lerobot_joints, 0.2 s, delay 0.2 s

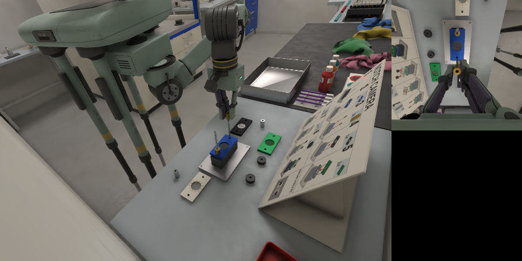R joints -59 113 58 127 52 99 21, 522 -77 174, 0 0 -100, -99 14 0, 13. Torso joints 612. Base. Camera 722 -529 532, -46 62 -64, 86 48 -16
{"j1.pos": -59.0, "j2.pos": 113.4, "j3.pos": 57.7, "j4.pos": 126.6, "j5.pos": 51.9, "j6.pos": 98.9, "j7.pos": 20.7, "grip.pos": 11, "t1.pos": 612.4, "forward.pos": 0.0, "left.pos": 0.0, "turn_left.pos": 0.0}

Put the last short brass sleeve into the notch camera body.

{"j1.pos": -59.1, "j2.pos": 112.7, "j3.pos": 58.7, "j4.pos": 127.8, "j5.pos": 53.0, "j6.pos": 97.9, "j7.pos": 20.3, "grip.pos": 7, "t1.pos": 612.4, "forward.pos": -0.1, "left.pos": 0.0, "turn_left.pos": 0.0}
